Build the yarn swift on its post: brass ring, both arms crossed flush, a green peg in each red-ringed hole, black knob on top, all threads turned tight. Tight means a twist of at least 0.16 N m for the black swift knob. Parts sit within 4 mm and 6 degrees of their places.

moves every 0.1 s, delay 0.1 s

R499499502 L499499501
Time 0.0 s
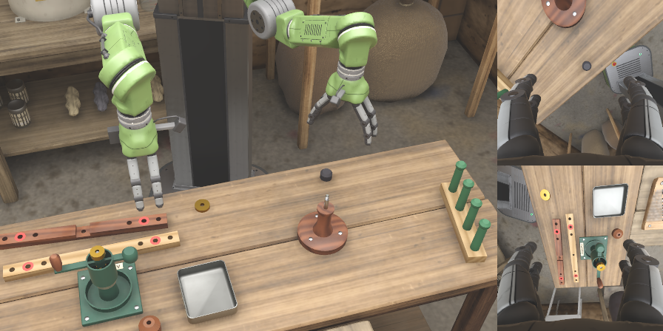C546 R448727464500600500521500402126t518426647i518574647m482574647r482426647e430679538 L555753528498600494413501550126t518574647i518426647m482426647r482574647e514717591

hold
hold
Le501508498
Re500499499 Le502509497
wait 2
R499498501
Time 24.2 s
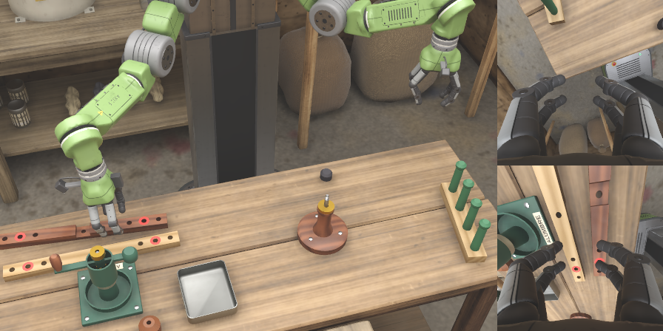C546 R418781480515599497490504599050t519467647i518533646m482533646r482467646e439717551 L614753554500600493401501514044t518530647i518470646m482470646r482530646e553719597

R486511514504496496500
R493507508
R498503503501499500500
hold
hold
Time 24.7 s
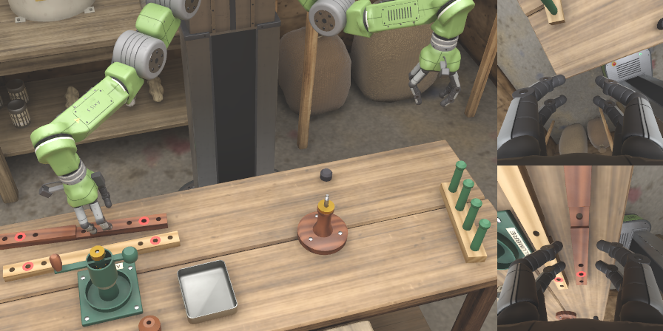C546 R412785485521598504484500599050t519467647i518533646m482533646r482467646e437717550 L614753554501600493401501514044t518530647i518470646m482470646r482530646e553719597

hold
hold
R500504501
R500510502
R500516502
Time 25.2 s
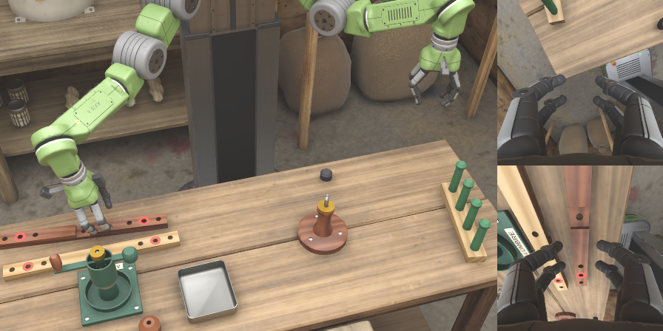C546 R412787485521598504484499599050t519467647i518533646m482533646r482467646e437718550 L614753554501600493401501514044t518530647i518470646m482470646r482530646e553719597

R501520501499500500500
R500517501
R500511501
R500505501
hold
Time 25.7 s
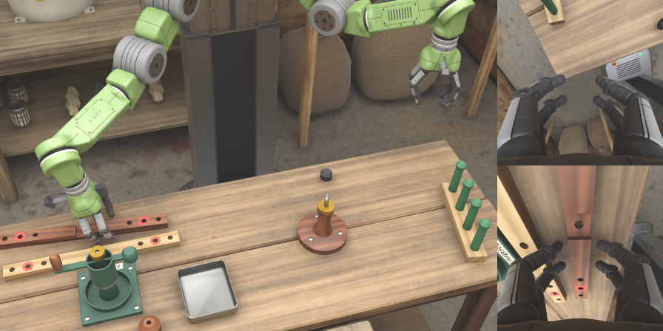C546 R413795485521598503484500599050t519467647i518533646m482533646r482467646e437720549 L614753554501600493401501514044t518530647i518470646m482470646r482530646e553719597

hold
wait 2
Rt500506500i500495500m500495500r500505500
Rt500511500i500489500m500489500r500511500
Rt500512500i500488500m500488500r500512500
Rt500501500i500496500m500496500r500503500
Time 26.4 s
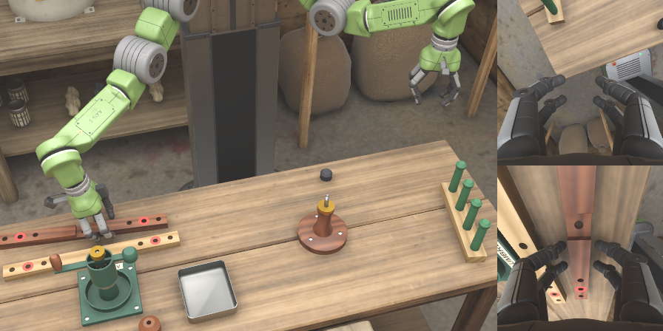C546 R413795485521598503484500599033t519476647i518525646m482525646r482475646e437720550 L614753554501600493401501514044t518530647i518470646m482470646r482530646e553719597

Rt500508498i500489497m500489497r500511497
Rt500514495i500481493m500480493r500520493
Rt500521492i500473489m500473489r500528489
Rt500518493r500526489
R500497501
R500493501i500476490
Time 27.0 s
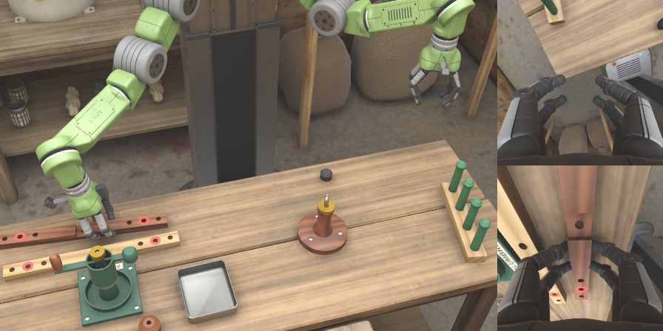C546 R413795485521598503484500599026t519479646i518521645m482521646r482479646e437720550 L614753554501600493401501514044t518530647i518470646m482470646r482530646e553719597

R501487501m500475490r500524490
R504481501t500516493m500476490
R515477501
R530476501500499500500t500519492i500473488m500473488r500527488
R543478501t500521491i500469486m500469485r500531485
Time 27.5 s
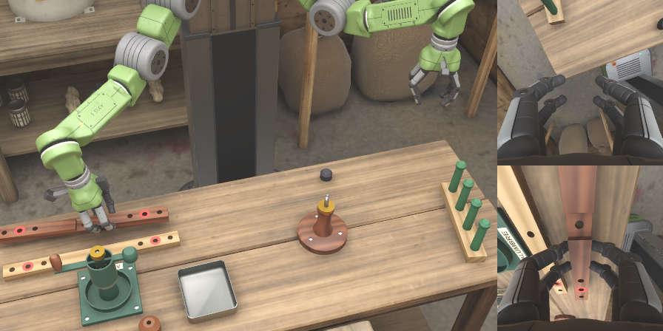C546 R417787485520598503484500599026t519479646i518521645m482521646r482479646e440718553 L614753554501600493401502514044t518530647i518470646m482470646r482530646e553719597

R550480500500499500500t500524489i500466483m500466483r500534483
R553481500500499500500
R554482500
R553484500500499499500t500523489r500533483
R553484499500498499500
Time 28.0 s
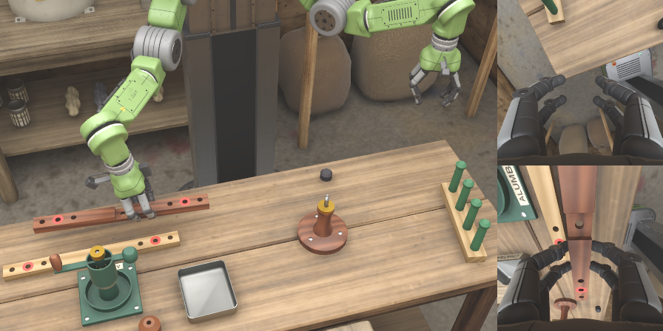C546 R444776485520598503482500598025t519480646i518521645m482521645r482479645e448718559 L614753554501600493401501514044t518530647i518470646m482470646r482530646e553719597

R553484499
R553484499
R554485500500499499500
R554485501500498500500
R554485501
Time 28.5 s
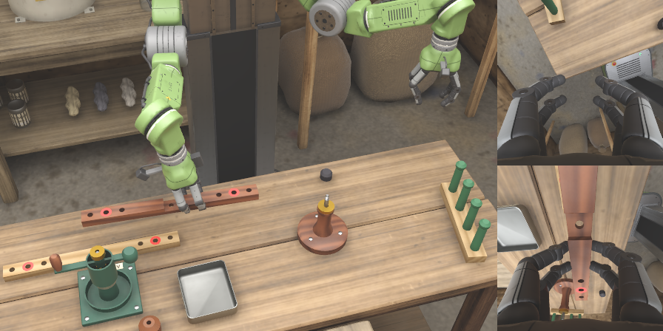C546 R474768484520598504479500598025t519480645i518521645m482521645r482480645e453717558 L614753554501600493401501514044t518530647i518470646m482470646r482530646e553719597

R553485501500499499500
R553486502
R554486503500499499500
R554486504
R554486505500499499500
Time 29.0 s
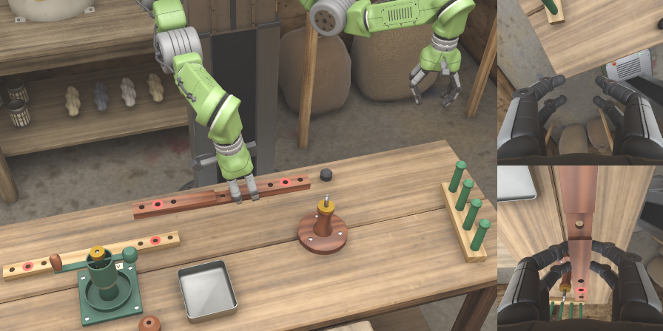C546 R503761485520598505477500597025t519480645i518521645m482521645r482480645e462716551 L614753554501600493401501514044t518530647i518470646m482470646r482530646e553719597

R553487506500498499500
R553487506
R553489508500499500500
R554490510
R550493511499499499500
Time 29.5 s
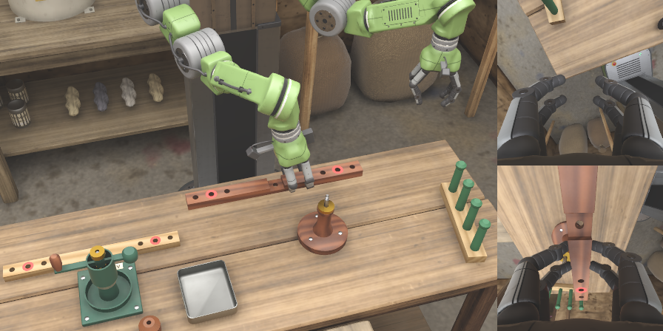C546 R532755489519598506475499597025t519480645i518521645m482521645r482480645e476712544 L614753554501600493401501514044t518530647i518470646m482470646r482530646e553719597

R542497511
R529501509500499499500
R515504505m500465482r500534483
R505504502
hold
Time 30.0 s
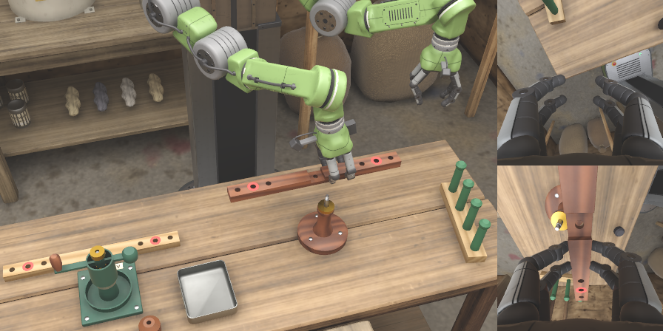C546 R549756493520598506474500597025t519480645i518521645m482521645r482480645e483711543 L614753554500600493401501514044t518530647i518470646m482470646r482530646e553719597

hold
hold
R499499501
hold
hold
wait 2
